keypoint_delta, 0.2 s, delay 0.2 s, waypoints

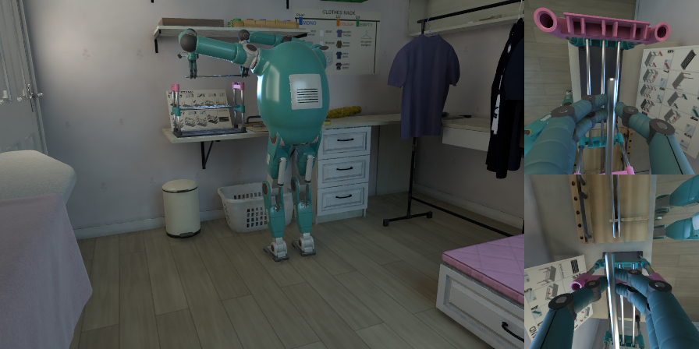R -117 -42 2455, -5 99 13, 33 14 -93, 5, tips 0 -12 145, 12 11 146, -12 11 147. L -422 -40 2340, -4 99 14, -34 -15 93, 5, tips 0 11 144, 12 -11 146, -12 -11 146. Base. Camera 1067, -1 24 97, 100 2 0

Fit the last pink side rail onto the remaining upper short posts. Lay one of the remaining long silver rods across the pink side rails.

R422517511502500495499498505t500525486i500480490m500479489 L421517510503502493499500502t500475486i500520491m500519491 B500500500
